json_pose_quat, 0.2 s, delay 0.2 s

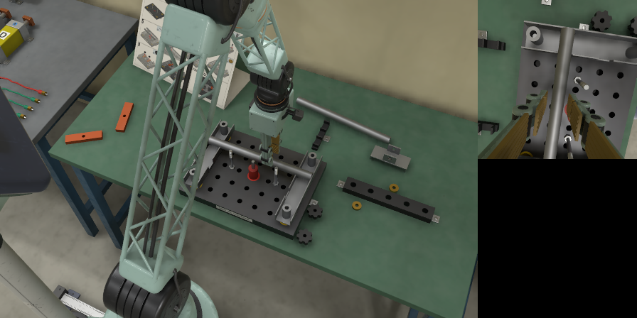R 561 -220 120, 0 0 -100, -95 32 0, 38. Base. Camera -335 -282 1368, 57 10 -82, 12 -99 -4
{"arm": {"position": [0.561, -0.220, 0.120], "rotation": [0.001, -0.582, 0.813, -0.002], "gripper": 0.038}, "base": [0.000, 0.000, 0.000]}

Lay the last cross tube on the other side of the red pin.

{"arm": {"position": [0.608, -0.272, 0.164], "rotation": [-0.002, -0.572, 0.820, -0.001], "gripper": 0.051}}
